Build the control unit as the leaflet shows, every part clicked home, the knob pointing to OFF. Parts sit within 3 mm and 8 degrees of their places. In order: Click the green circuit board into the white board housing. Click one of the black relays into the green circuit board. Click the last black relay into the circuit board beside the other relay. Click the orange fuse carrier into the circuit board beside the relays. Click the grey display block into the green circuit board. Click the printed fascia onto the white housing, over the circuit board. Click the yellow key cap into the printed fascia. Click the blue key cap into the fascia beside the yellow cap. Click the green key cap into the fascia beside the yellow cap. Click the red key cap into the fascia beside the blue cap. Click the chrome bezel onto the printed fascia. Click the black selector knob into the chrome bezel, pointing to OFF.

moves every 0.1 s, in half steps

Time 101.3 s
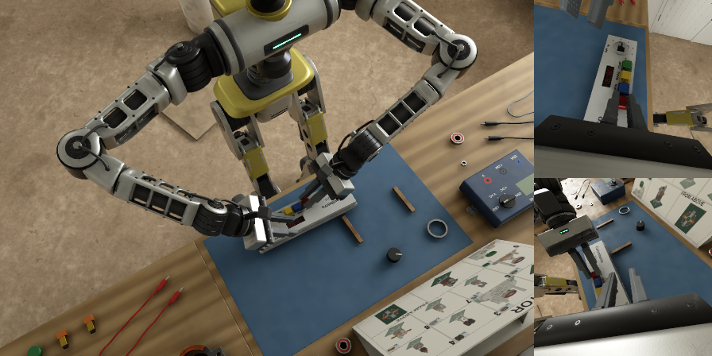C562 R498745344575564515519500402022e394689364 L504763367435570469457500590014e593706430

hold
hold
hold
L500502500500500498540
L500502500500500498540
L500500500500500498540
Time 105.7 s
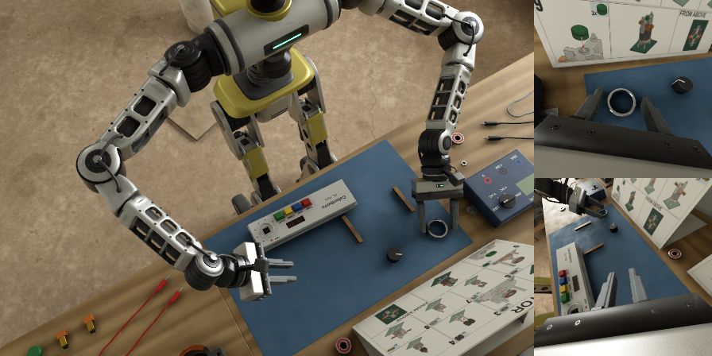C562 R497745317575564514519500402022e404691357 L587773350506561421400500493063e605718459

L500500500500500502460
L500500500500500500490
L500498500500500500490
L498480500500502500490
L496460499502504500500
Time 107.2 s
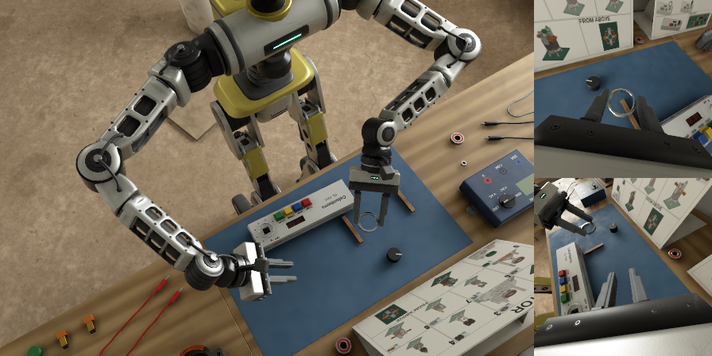C562 R497745317575564514519500402022e405690356 L539755349488564424401500515048e599714442

L388500500500512498500e451516441
L388502500502512500500e445514440
L388500498502512500500
L388500498502512500500
L388500500502512500500
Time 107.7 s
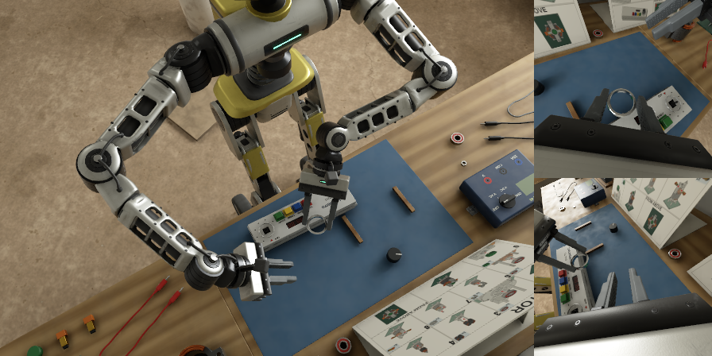C562 R497745317575564514519500402022e405690356 L509756348481566427403500526048e584718426

L390500500502512498500e427504449
L394500499502512498500e427500455
L402500499502512500500e430500464
L418500502502512500500e440500472
L434502501500512500500e455498481
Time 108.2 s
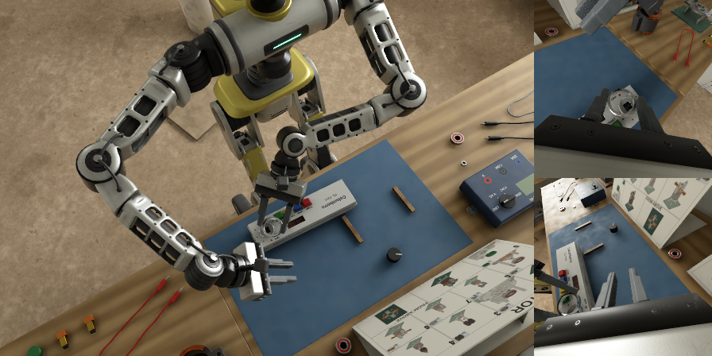C562 R497745317575564514519500402022e405690356 L483756347473567431407500536048e565719414

L463508501500510500500e475500491
L487514502500508500500
L500514502
L500508500
L500504498
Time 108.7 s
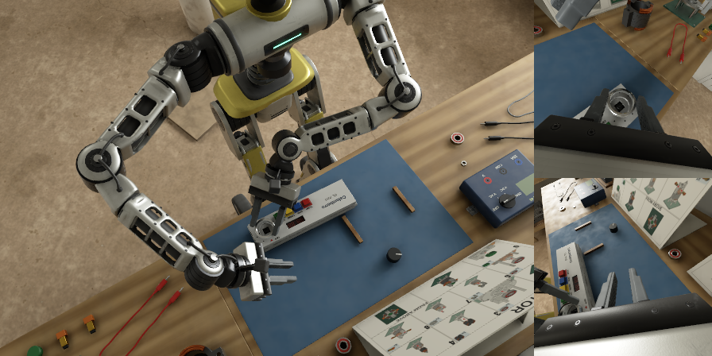C562 R497745317575564515519500402022e405690356 L479758348470567432409500541048e562720413

hold
hold
hold
L500506500502502500500
L500512500502504502500
L500516500
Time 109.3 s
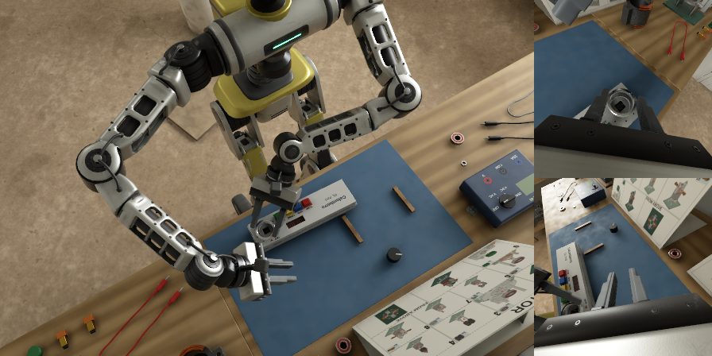C562 R497745317575564515519500402022e405690356 L480760347468567433409499542048e562720414

L500514502
L501508504
L503502507498500500500
L503502507491500504500
L502502502486500507500
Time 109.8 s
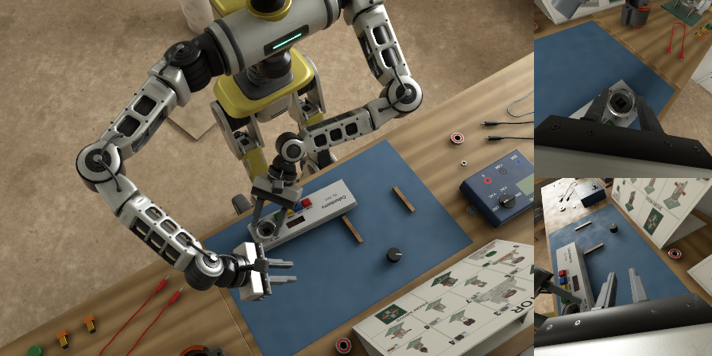C562 R497745317575564515519500402022e405690356 L480762348467563430409499542048e564723415

L502504500489500506500
L500504500
L500504500
hold
hold
L500526500
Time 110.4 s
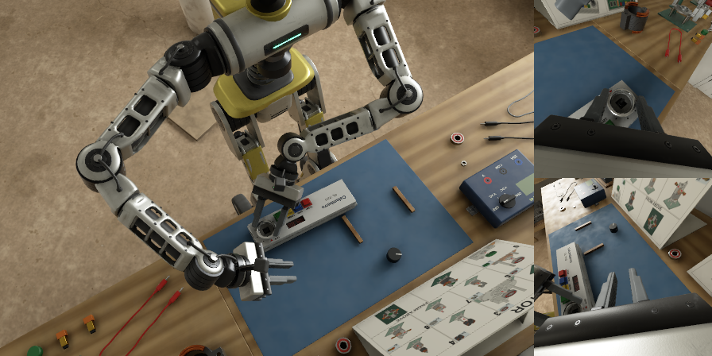C562 R497745317575564514519500402022e405690356 L480762348466560428409499542048e565725417

L500542500
L502546500
L502542500
R499504494 L500524500
L500506500
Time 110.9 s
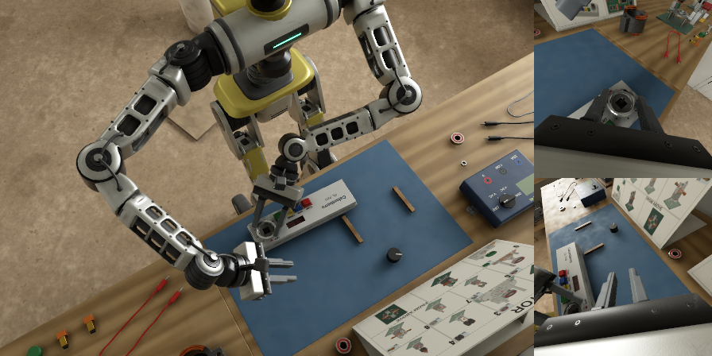C562 R497745317575564514519500402022e405690356 L480763348465558426409500542048e565727418

L500502500
hold
L500500500
hold
L500500500502500500510
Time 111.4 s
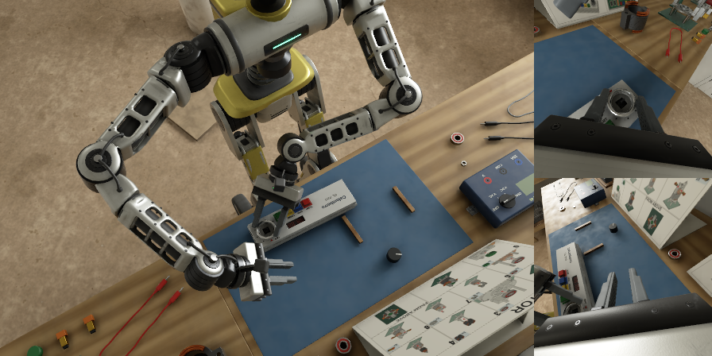C562 R497745317575564515519500402022e405690356 L480763348466560428409500542048e564726417

L500500500502500500508
hold
L500500500
R500498500 L500498500e503492496
R496488499 L500482500
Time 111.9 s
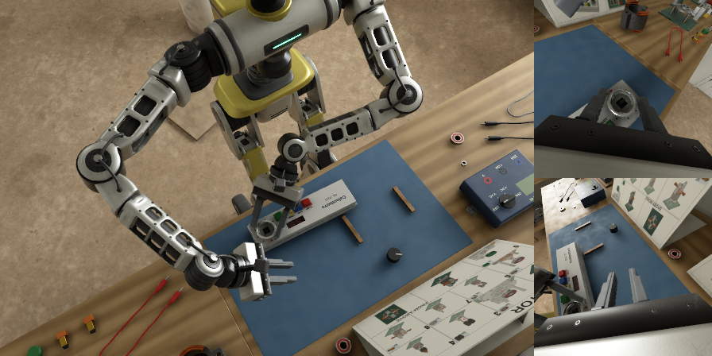C562 R497745317575564515519500402022e405690356 L480762348466561428409499542056e565725417

R492478498 L506464499
R487476495 L534456493500502500500
R481480494 L566462485500504500500
R475484491 L588476479500504500500
R473488493 L596488478500504500500e573464531
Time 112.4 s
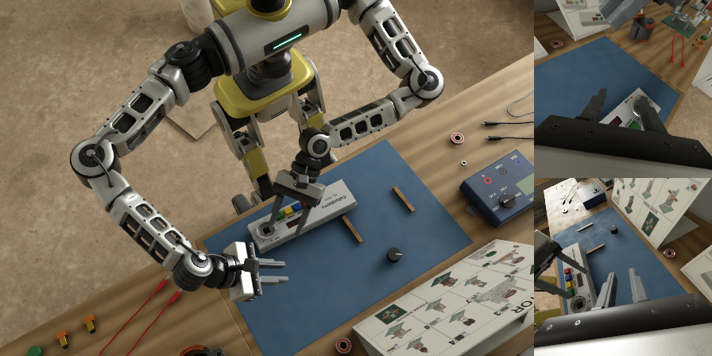C562 R492739316575564514519500402022e402689358 L495753345464561429410499544056e575718419

R471490492 L600496477500504500500e571464535
R471492492 L602500478500506500500e564466537
R471496490 L602500478e554464535
R471498490 L603500476498504500500e548460534
R471500492 L602502478500504500500
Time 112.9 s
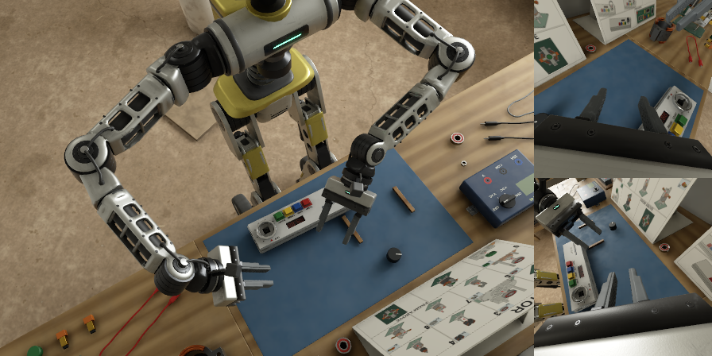C562 R484738313575564514519500402022e399689360 L523753340461560430412500548056e591708429

R471500492 L602502478500504500500
R471500492 L602502478500504500500
R469500490 L602506478500504500500
R471500490 L596514478500504500500
R471500490 L586526480500506500500
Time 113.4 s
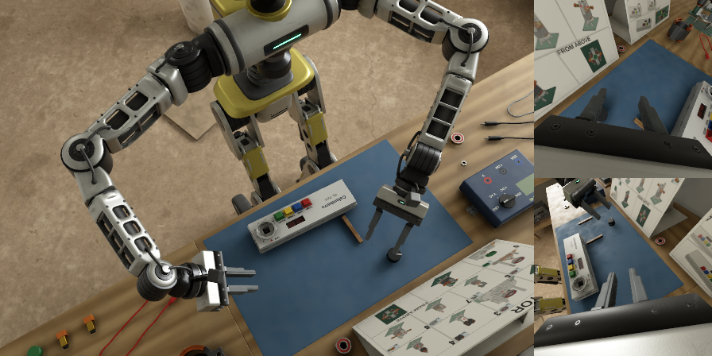C562 R476737310575564515519500402022e397690362 L550755334459560432414499551056e598701436

R471502492 L560540487500506500500
R471502492 L536546493498504498500
R469500490 L513538496498504498500
R469498490 L502528500
R471500490 L500516500500502500500
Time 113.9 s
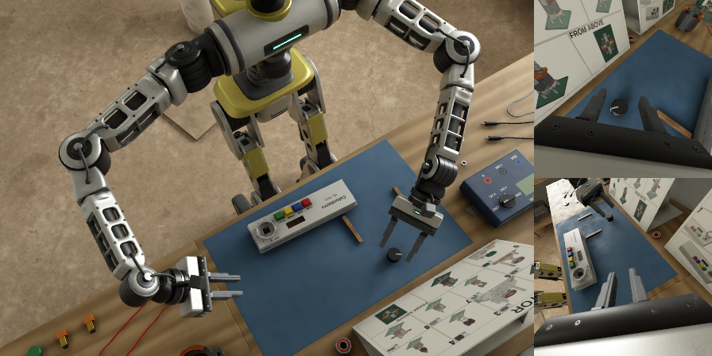C562 R468737308575564514519500402022e395690363 L557765333457560433416500554056e597712437

R473500493 L500508500
R483500495
hold
hold
hold
L498514500500500500492
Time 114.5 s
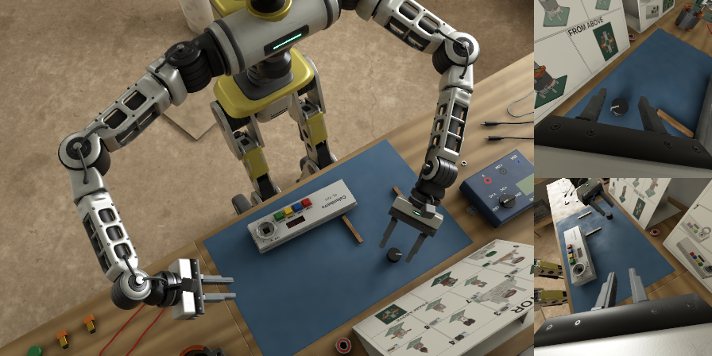C562 R465737307575564514519500402022e394690364 L557765333456560433416500555056e597713437

L500526500
L500530500
L500524500
L500516500
hold
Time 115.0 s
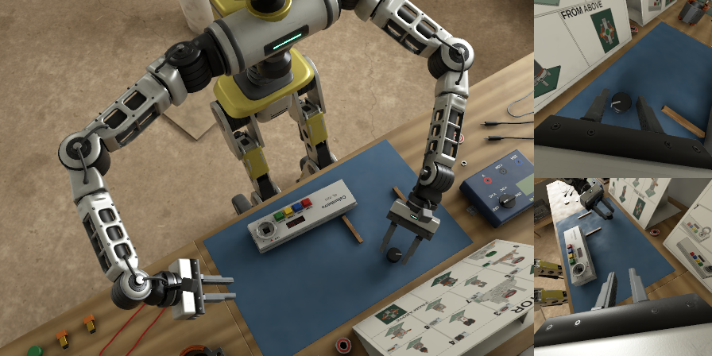C562 R465738307575564515519500402022e394690364 L557771333456560433416500555048e595717437

hold
hold
L500500500500500500460
L500500500500500500460
L500500500500500500468
hold
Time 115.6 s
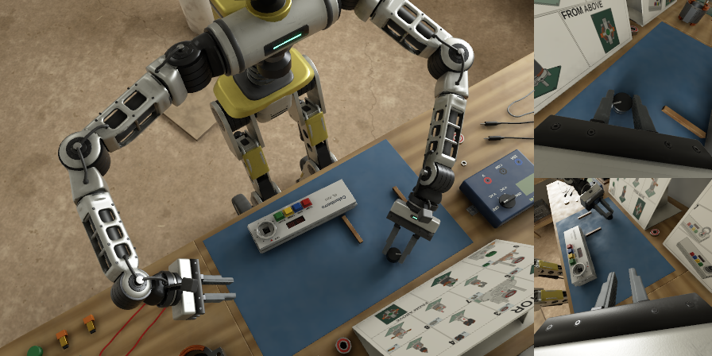C562 R465737307575564514519500402022e394690364 L557771333456560433416500555031e595717437

L500490502500502500500
L498472502500508500500
L489448502500516500500
L472430507500524500500
L449432512500528500500
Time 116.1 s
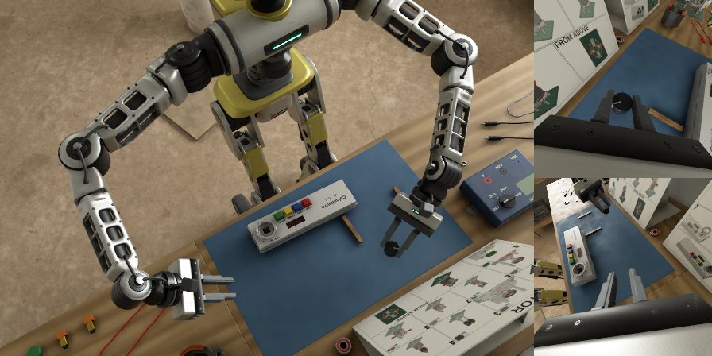C562 R465737307575564515519500402022e394690364 L553759334448560440424500566031e596713437

L423446517500530500500
L404466522500532500500
L396482522500530500500
L393496524500530500500
L393500524500530502500
